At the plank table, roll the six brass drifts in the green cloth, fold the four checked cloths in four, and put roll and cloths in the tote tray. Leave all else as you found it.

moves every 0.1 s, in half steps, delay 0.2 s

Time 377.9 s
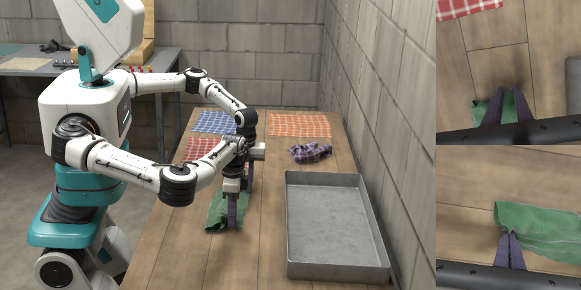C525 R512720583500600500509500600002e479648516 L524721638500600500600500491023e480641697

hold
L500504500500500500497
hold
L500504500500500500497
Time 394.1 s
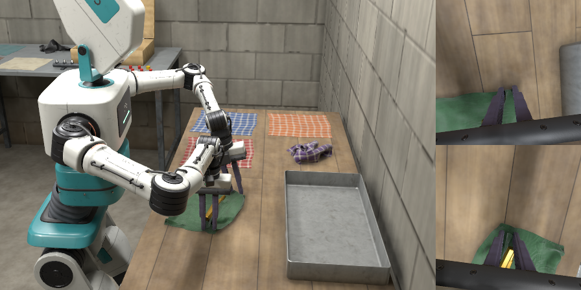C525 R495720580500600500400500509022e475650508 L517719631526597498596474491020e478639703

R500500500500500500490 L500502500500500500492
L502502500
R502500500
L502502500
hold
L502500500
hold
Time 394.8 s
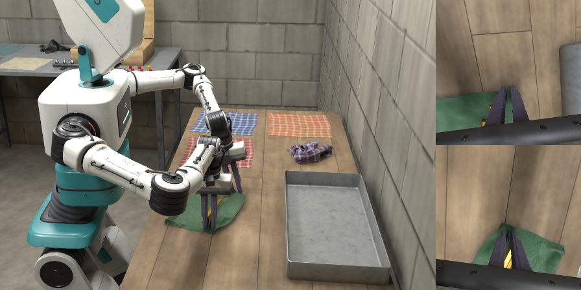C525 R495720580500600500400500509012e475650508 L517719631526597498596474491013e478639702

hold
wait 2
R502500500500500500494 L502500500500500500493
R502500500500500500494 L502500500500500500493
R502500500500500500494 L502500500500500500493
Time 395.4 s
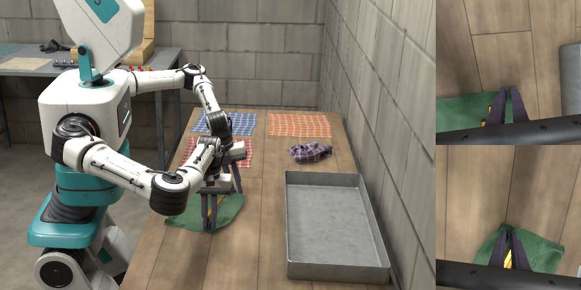C525 R495720580500600500400500509012e475650508 L518719631526597498596474491013e478639702

R500500500500500500495
R500500500500500500495
L500500500500500500495
L500500500500500500495
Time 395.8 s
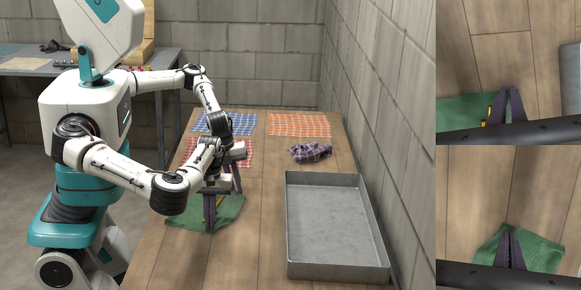C525 R495720580500600500400500509002e475650508 L518719631525597498596475491010e478639702

L500500500500498500495
hold
L502500500
R502500500 L504500500
hold
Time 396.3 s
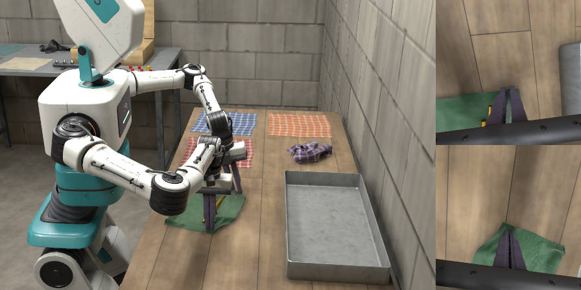C525 R495720580500600500400500509002e475650508 L518719631525597498596475491010e478639702

R502500500
L502500502
hold
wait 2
L502500500500498498510
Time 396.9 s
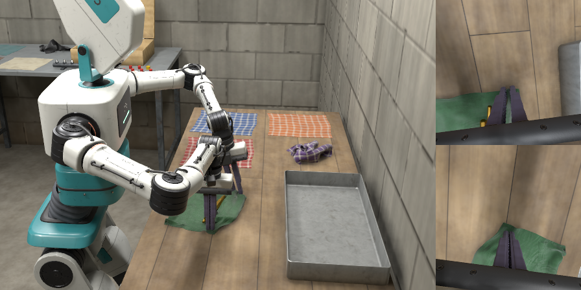C525 R496720580500600500400500509002e475650508 L518719631525597498596475491010e478639702

L502500500500498498505
hold
hold
hold
hold
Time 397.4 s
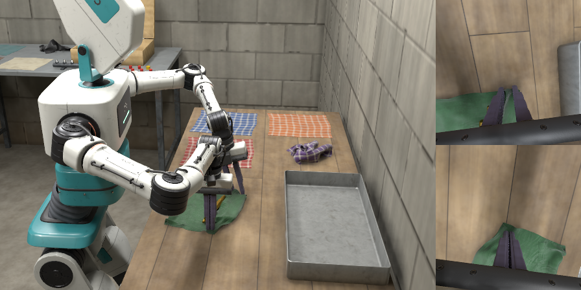C525 R496720580500600500400500509002e475650508 L519719631526597498596474491015e478639702

hold
L498500502
L499498508
L501498512
L501500510
L501500506
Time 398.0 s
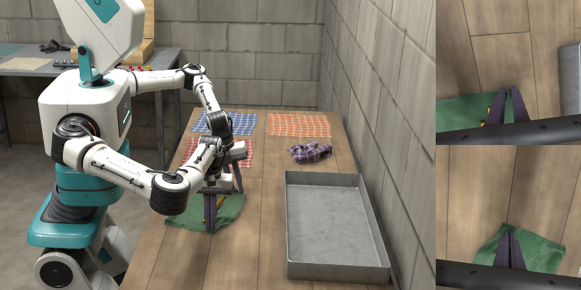C525 R496720580500600500400500509002e475650508 L518719631526597498596474491015e478639703

hold
hold
L500500500500500500485
hold
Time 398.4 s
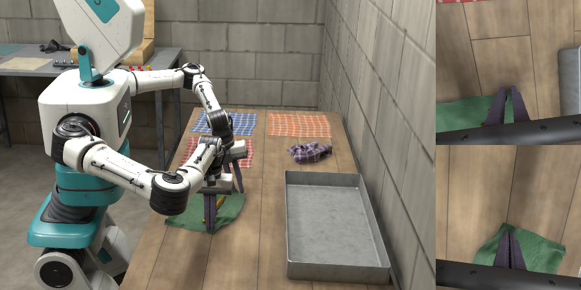C525 R496720580500600500400500509002e475650508 L519719633526597498596474491015e477639704

hold
hold
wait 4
R502492500e502488498 L502496500
R506484497 L502490500
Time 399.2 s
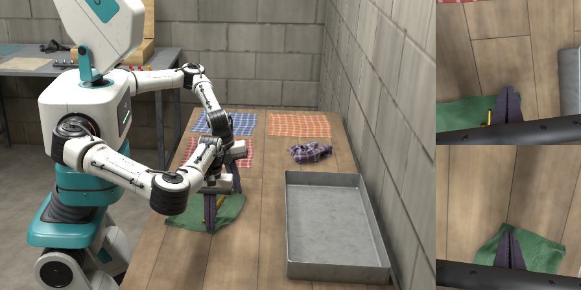C525 R496720580500600500400500509002e475650508 L519719633526597498596474491002e477639704

R508478497 L502486502
R508476497 L504484502
R510474497 L504484502
R514474496 L506484501
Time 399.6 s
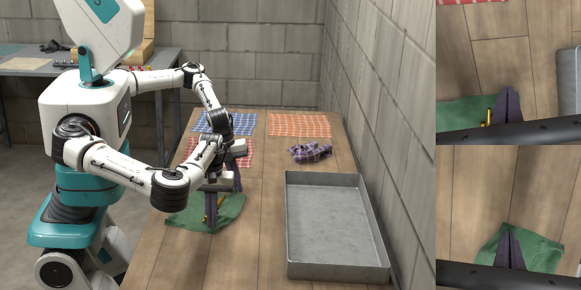C525 R497717580500600500400500509002e475647508 L519717633526597498596474491002e477638704

R520474496 L510482501500500504500
R526476495 L514482500501500506500
R530480495 L514486500501500508500e505486489
R534484494 L516490500501500510500
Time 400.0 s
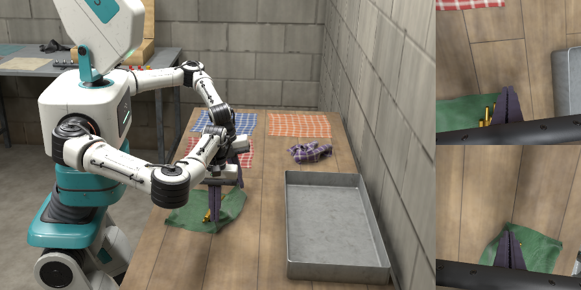C525 R499712579500600500400500509002e475645508 L520714633526597498596474491002e477636704

R538488494 L518492500501500510500
R538492494 L520492500501500510500
R536498494 L518496500501500510500
R534502496 L518500502501500510500
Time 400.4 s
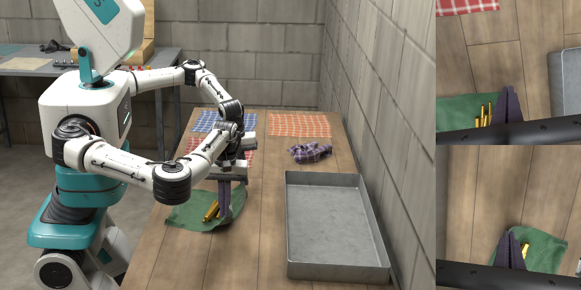C525 R506708578500600500400500509002e476643509 L524711633519598499598481491002e479634701

R532506496e505492509 L518504500501500508500
R528510497e503494506 L518506500501500508500
R526510497e503506508 L516508500501500508500
R522514497e503510508 L512508501499500508500
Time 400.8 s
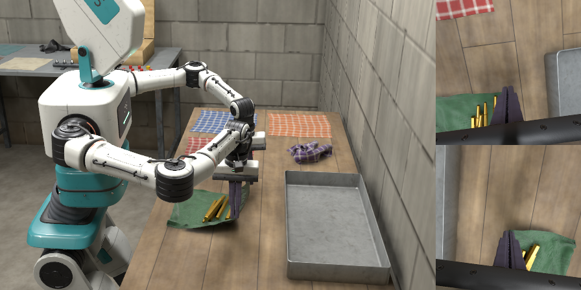C525 R515708577500600500400500509002e478642512 L528710633510599499599490491002e481635696

R522512497e503502506 L512506499499500508500
R520510498 L512506501501500506500
R518508498 L512506501503500506500
R516508500 L510506501501500506500
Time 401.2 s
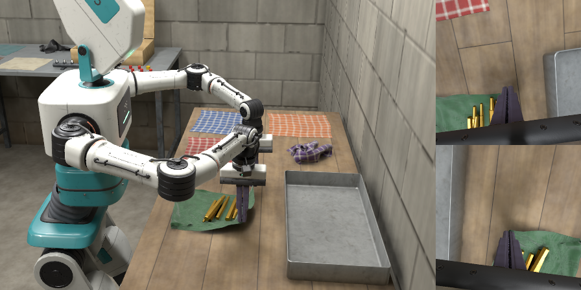C525 R520711576500600500400500509002e478643514 L531712633504600499600496491002e482636692

R510506501
R504502500
L500500500
hold
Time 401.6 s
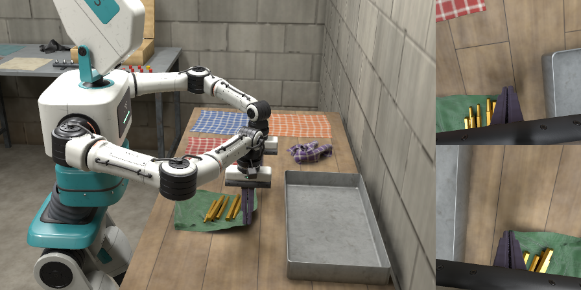C525 R523712576500600500400500509002e479644515 L533713633500600500600500491002e483637689

hold
hold
R506502499 L506502501
R512506499 L511506505
R516508498 L513508505
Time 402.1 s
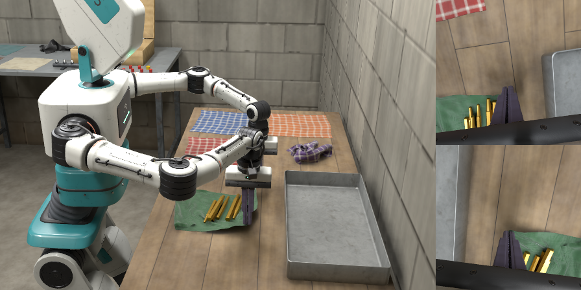C525 R523712576500600500400500509002e479644515 L533713633500600500600500491002e483637689

R516508498 L513506505
R516508498 L515506504
R516510500 L515506504
R518510500 L515506504
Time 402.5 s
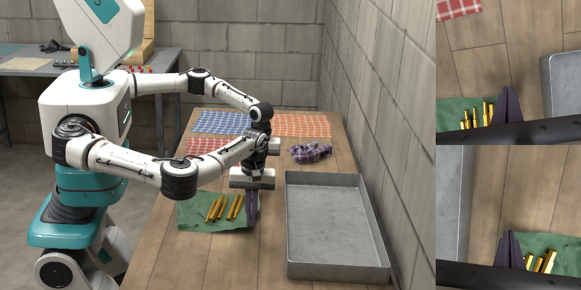C525 R526713575500600500400500509002e480645517 L535715634500600500600500491002e484638688

R518510498 L515508506502500500500
R518508498 L515508506
R516508500 L515508504
R516508500 L515506504
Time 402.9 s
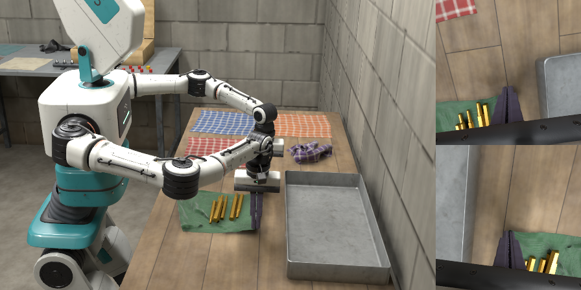C525 R530716575500600500400500509002e481646519 L539716635500600500600500491002e484640686

R516508498 L515506504
R516508498 L515506504
R514508500 L515506504
R508504499
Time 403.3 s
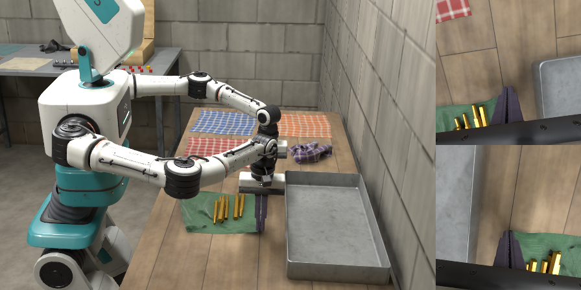C525 R533718575500600500400500509002e481646521 L542718636500600500600500491002e485641683

hold
hold
R502500500 L502500502
hold
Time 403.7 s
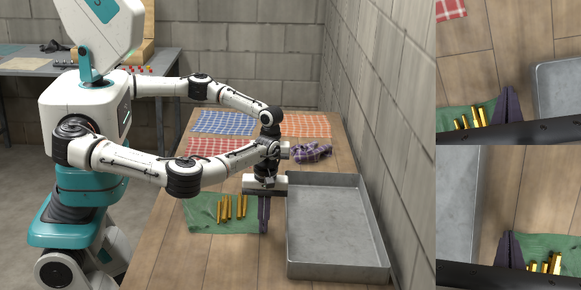C525 R535719575500600500400500509002e482647523 L543719636500600500600500491002e485641682

hold
hold
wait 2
R504500500500500500526 L504498502500500500526
R506498499 L506498501
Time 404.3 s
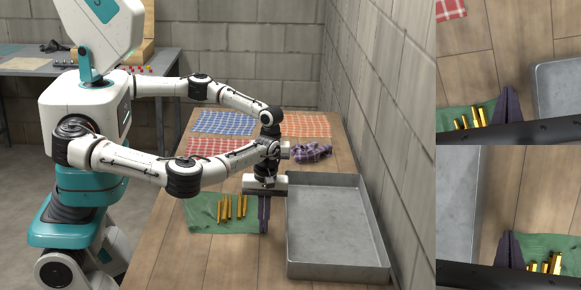C525 R535719575500600500400500509002e482647523 L544719636500600500600500491002e485641682

R508498499 L508498499
R508498499 L506498499
hold
hold
